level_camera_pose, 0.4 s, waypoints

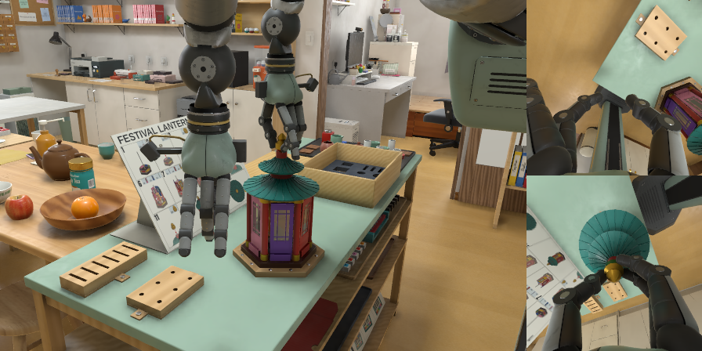R 36 236 878, 1 100 0, 61 0 -79, 18, tips 0 -18 144, 23 12 146, 0 17 147, -23 79 144. L -76 288 594, 0 100 -1, -1 1 100, 33, tips 0 26 144, 23 -103 129, 0 -24 147, -23 -103 129. Base. Camera 1310, 0 33 94, 100 -1 0
R509559470501600500561500421018t500500500i500500500m500500500r500500500 L481572398500600499499501600033t500500500i500500500m500500500r500500500 B500500500

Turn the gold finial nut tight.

R509560471501600500476501403003t500514495i500489496m500486496 L481572398499600499499501600033m500499499r500501500
